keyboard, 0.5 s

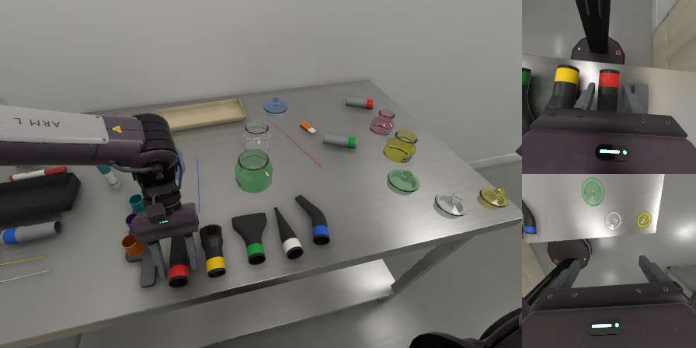R 457 237 285, 0 100 0, 97 0 24, 110. L -169 485 197, 14 81 -56, -97 0 -24, 51. Base. Camera 1364, 0 73 68, 100 0 0

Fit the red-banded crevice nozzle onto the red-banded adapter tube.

L> d1 x39
